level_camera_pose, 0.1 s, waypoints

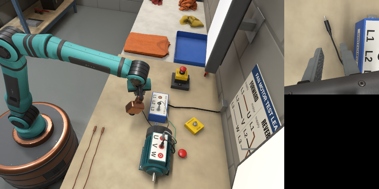R 34 731 673, 7 94 34, 99 -10 7, 30. Camera 837, 5 74 67, 100 -6 0
R508683418507594534599490507030

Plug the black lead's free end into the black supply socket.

R509693426502591542600499497030
